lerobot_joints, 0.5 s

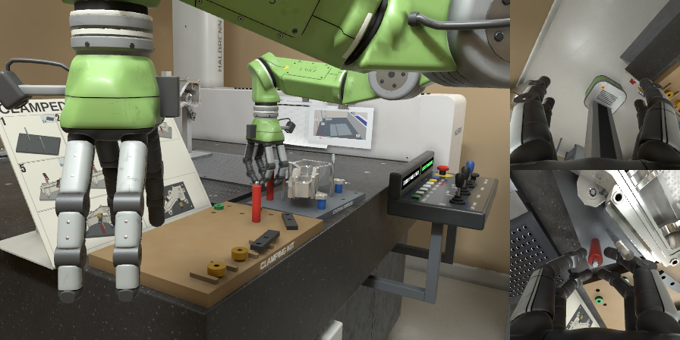R joints 11 16 36 45 139 120 -25, 582 -292 922, 0 0 -100, -89 45 0, 24, tips 18 -19 147, 18 21 146, -18 12 145, -18 -12 144. L joints 31 -26 85 52 123 143 -148, 415 397 1025, 0 0 -100, 49 -87 0, 126, tips 18 74 147, 18 -74 147, -18 -74 147, -18 74 147. Torso joints 823. Base. Camera 174 664 1157, 40 -89 -20, -91 -42 2
{"right_j1.pos": 10.7, "right_j2.pos": 15.8, "right_j3.pos": 36.3, "right_j4.pos": 45.0, "right_j5.pos": 139.4, "right_j6.pos": 119.6, "right_j7.pos": -24.7, "right_grip.pos": 19, "right_thumb_x.pos": 18.3, "right_thumb_y.pos": -18.9, "right_thumb_z.pos": 146.6, "right_index_x.pos": 18.4, "right_index_y.pos": 21.1, "right_index_z.pos": 146.5, "right_middle_x.pos": -18.4, "right_middle_y.pos": 11.5, "right_middle_z.pos": 144.6, "right_ring_x.pos": -18.4, "right_ring_y.pos": -12.5, "right_ring_z.pos": 144.2, "left_j1.pos": 30.9, "left_j2.pos": -26.1, "left_j3.pos": 85.2, "left_j4.pos": 51.8, "left_j5.pos": 123.4, "left_j6.pos": 143.5, "left_j7.pos": -147.9, "left_grip.pos": 100, "left_thumb_x.pos": 18.4, "left_thumb_y.pos": 74.0, "left_thumb_z.pos": 146.6, "left_index_x.pos": 18.4, "left_index_y.pos": -74.1, "left_index_z.pos": 146.5, "left_middle_x.pos": -18.4, "left_middle_y.pos": -74.1, "left_middle_z.pos": 146.5, "left_ring_x.pos": -18.4, "left_ring_y.pos": 74.1, "left_ring_z.pos": 146.5, "t1.pos": 822.9, "forward.pos": 0.0, "left.pos": 0.0, "turn_left.pos": 0.0}

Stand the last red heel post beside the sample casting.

{"right_j1.pos": 6.4, "right_j2.pos": 11.6, "right_j3.pos": 43.6, "right_j4.pos": 46.5, "right_j5.pos": 135.1, "right_j6.pos": 126.8, "right_j7.pos": -34.0, "right_grip.pos": 20, "right_thumb_x.pos": 18.3, "right_thumb_y.pos": -20.1, "right_thumb_z.pos": 146.6, "right_index_x.pos": 18.4, "right_index_y.pos": 21.4, "right_index_z.pos": 146.5, "right_middle_x.pos": -18.4, "right_middle_y.pos": 19.5, "right_middle_z.pos": 146.2, "right_ring_x.pos": -18.4, "right_ring_y.pos": -20.1, "right_ring_z.pos": 146.3, "left_j1.pos": 31.0, "left_j2.pos": -26.1, "left_j3.pos": 85.1, "left_j4.pos": 51.8, "left_j5.pos": 123.5, "left_j6.pos": 143.5, "left_j7.pos": -147.9, "left_grip.pos": 100, "left_thumb_x.pos": 18.4, "left_thumb_y.pos": 74.0, "left_thumb_z.pos": 146.6, "left_index_x.pos": 18.4, "left_index_y.pos": -74.1, "left_index_z.pos": 146.5, "left_middle_x.pos": -18.4, "left_middle_y.pos": -74.1, "left_middle_z.pos": 146.5, "left_ring_x.pos": -18.4, "left_ring_y.pos": 74.1, "left_ring_z.pos": 146.5, "t1.pos": 823.0, "forward.pos": 0.0, "left.pos": 0.1, "turn_left.pos": 0.0}
